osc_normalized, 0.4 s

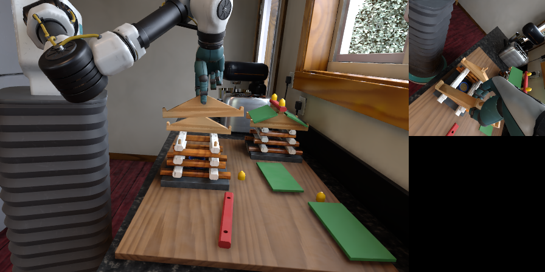R 391 -412 261, 0 -23 -97, 24 94 -22, 15, tips 15 31 124, 23 61 126, 7 61 126, -10 43 56, -22 42 51. Base. Camera 173 -1075 366, 31 91 -28, 95 -31 6

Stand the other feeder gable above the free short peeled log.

[-0.003, 0.095, -0.308, -0.041, 0.084, -0.089, 0.99, 0.000, 0.000, 0.000, 0.000, 0.000, 0.000, 0.000, 0.000, 0.000, 0.000, 0.000, 0.000, 0.000, 0.000, 0.000, 0.000, 0.000, 0.000]
